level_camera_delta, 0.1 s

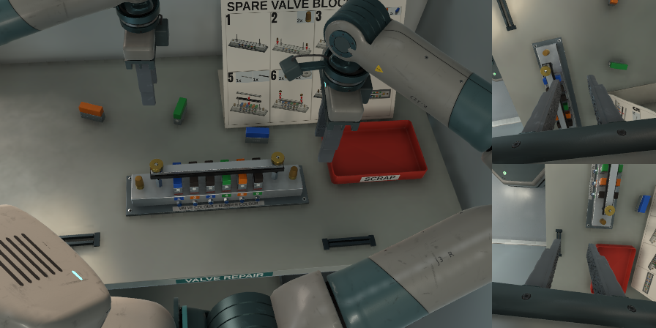R 177 759 558, 0 100 -1, -2 1 100, 44. L -140 790 695, 0 100 0, -5 0 100, 44. Base. Camera 1854, 4 83 56, 100 -5 0

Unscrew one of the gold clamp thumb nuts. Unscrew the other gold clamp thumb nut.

R487496518501579500500 L502500481500577500500 B500500500
